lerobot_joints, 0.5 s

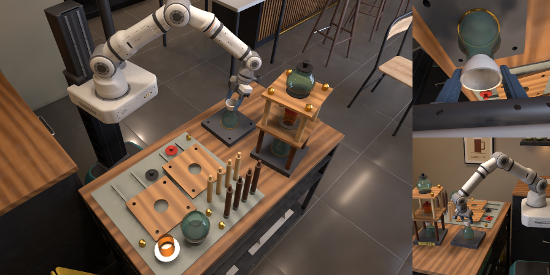R joints -36 50 80 -14 71 -27, 546 289 151, -14 -38 -91, 94 -35 0, 56. Torso joints 545. Camera 1094 -644 1082, -40 55 -73, 79 61 2
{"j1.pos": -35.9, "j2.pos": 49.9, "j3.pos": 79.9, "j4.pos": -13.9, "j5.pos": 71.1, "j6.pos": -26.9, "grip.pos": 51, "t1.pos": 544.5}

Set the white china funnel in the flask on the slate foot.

{"j1.pos": -35.9, "j2.pos": 51.3, "j3.pos": 80.1, "j4.pos": -14.0, "j5.pos": 69.5, "j6.pos": -26.5, "grip.pos": 42, "t1.pos": 544.6}
